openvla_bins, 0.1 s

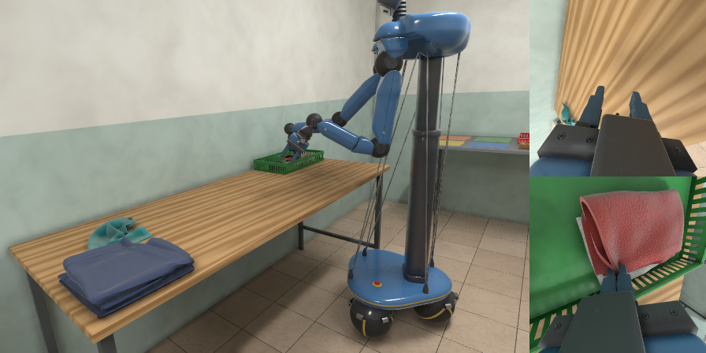R 230 -135 2180, 31 77 56, 52 -63 58, 7. L 107 -88 1558, -54 75 39, 79 61 -8, 45. Base. Camera 505, -5 -97 -26

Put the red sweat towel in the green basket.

128 129 128 130 130 127 21 128 128 128 128 128 128 121 128 128 128
